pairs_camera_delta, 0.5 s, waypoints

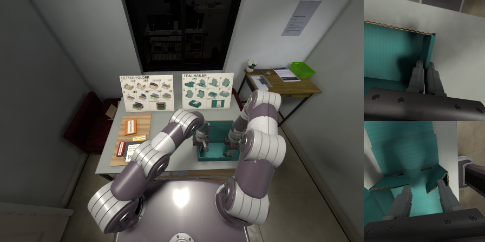R 306 190 866, 1 69 73, 1 73 -69, 53. L 112 187 881, -3 69 73, -100 0 -4, 10. Base. Camera 872, 0 -61 -79

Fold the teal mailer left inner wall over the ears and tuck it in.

R: position x=-1 y=+5 z=+4 rotation rx=+0.3 ry=-0.3 rz=+0.3 grip=+1 | L: position x=+1 y=+10 z=+13 rotation rx=+0.0 ry=-0.7 rz=-0.1 grip=-3 | base forward=+0 left=+0 turn_left=+0.0
